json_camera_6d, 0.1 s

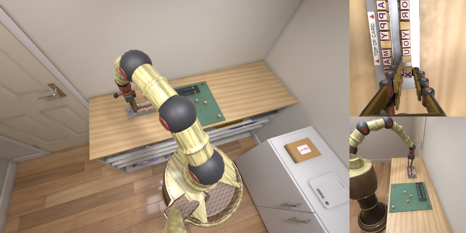R -307 -62 1106, 3 56 83, 29 79 -55, 21. Base. Camera 1015, 0 -48 -88
{"arm": {"position": [-0.307, -0.062, 1.106], "rotation": [0.957, -0.254, 0.137, 0.287, 0.786, -0.547], "gripper": 0.021}, "base": [0.000, 0.000, 0.000]}

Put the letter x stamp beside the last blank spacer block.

{"arm": {"position": [-0.306, -0.060, 1.111], "rotation": [0.960, -0.248, 0.133, 0.279, 0.788, -0.548], "gripper": 0.017}, "base": [0.000, 0.000, 0.000]}
